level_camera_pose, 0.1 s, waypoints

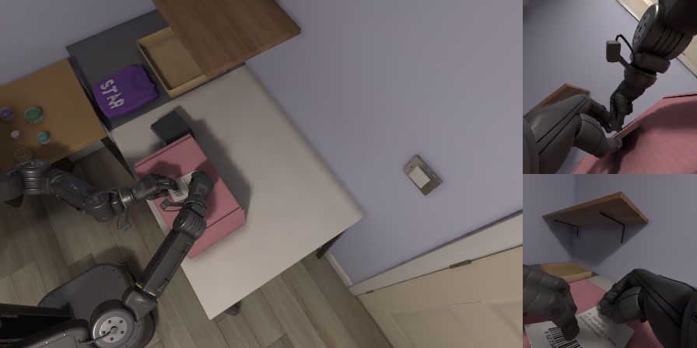R -209 977 426, -35 74 57, 54 -34 77, 0, tips 13 35 104, 20 43 105, 5 41 104, -8 34 51, -18 33 46. L -272 966 381, 67 69 27, -59 72 -37, 13, tips 13 -26 104, 19 -52 105, 6 -52 105, -8 -34 56, -18 -33 50. Base. Camera 1169, 0 91 41, 100 0 0
R448744356465574557554466577000t500500500i500500500m500500500r500500500l500500500 L432741345567569527441572463013t500500500i500500500m500500500r500500500l500500500 B500500500

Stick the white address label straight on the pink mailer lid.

R447748356465574558555466576000t500505498i499498499m500499500 L432741345568568528442573464013t500499500i500501500r500500499
